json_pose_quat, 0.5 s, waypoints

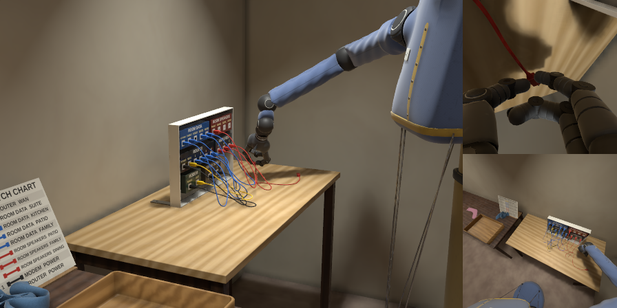R 600 -865 890, 16 -61 -78, 84 -34 43, 0, tips 0 -27 167, 15 0 171, -15 -25 119. Base. Camera 826 1847 1573, -4 -97 -23, -100 4 0
{"arm": {"position": [0.600, -0.865, 0.890], "rotation": [0.321, 0.813, 0.478, -0.092], "gripper": 0.000, "thumb": [0.000, -0.027, 0.167], "index": [0.015, 0.000, 0.171], "middle": [-0.015, -0.025, 0.119]}, "base": [0.000, 0.000, 0.000]}

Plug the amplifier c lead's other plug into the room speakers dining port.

{"arm": {"position": [0.567, -0.832, 1.032], "rotation": [0.330, 0.714, 0.615, -0.061], "thumb": [0.000, -0.015, 0.163], "index": [0.015, -0.022, 0.155]}}
